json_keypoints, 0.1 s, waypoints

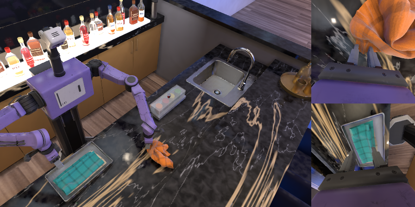R 457 -321 199, 14 7 -99, -99 8 -14, 50. L 648 164 14, 0 0 -100, 72 -69 0, 28. Base. Camera 1121 -454 1261, -40 55 -73, 75 65 8
{"right": {"points": [440.3, -329.1, 317.3, 491.7, -323.3, 203.5, 423.0, -317.9, 194.0]}, "left": {"points": [647.9, 164.3, 133.6, 665.6, 147.8, 13.7, 631.3, 180.9, 13.5]}, "base": [0.0, 0.0, 0.000]}

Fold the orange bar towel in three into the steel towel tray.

{"right": {"points": [442.0, -327.8, 317.2, 492.6, -322.5, 203.1, 423.8, -317.2, 194.1]}, "left": {"points": [648.6, 164.9, 128.7, 661.6, 151.7, 8.6, 634.6, 178.0, 8.7]}}
